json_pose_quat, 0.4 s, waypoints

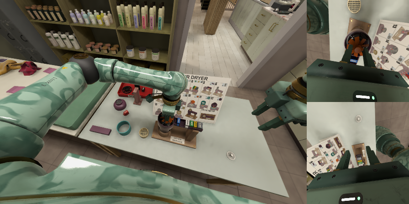R 357 -303 335, -1 1 -100, -100 2 1, 48. L 389 2 204, 0 -1 -100, 100 -1 0, 32. Base. Head 12 52. Camera 121 15 643, 60 13 -79, 21 -98 0
{"right": {"position": [0.357, -0.303, 0.335], "rotation": [0.000, 0.701, -0.713, -0.009], "gripper": 0.048}, "left": {"position": [0.389, 0.002, 0.204], "rotation": [0.005, 0.711, 0.703, -0.001], "gripper": 0.032}, "base": [0.000, 0.000, 0.000], "head": [0.210, 0.908]}

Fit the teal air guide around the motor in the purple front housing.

{"left": {"position": [0.388, 0.005, 0.223], "rotation": [0.004, 0.710, 0.704, -0.001]}, "head": [0.208, 0.907]}
